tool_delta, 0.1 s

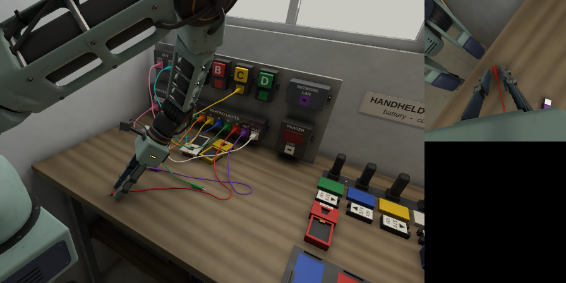R -215 483 523, -55 82 -17, -30 0 95, 28. Base. Camera 1307, 4 52 86, 100 -8 0

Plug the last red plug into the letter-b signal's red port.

R498500502500500500490
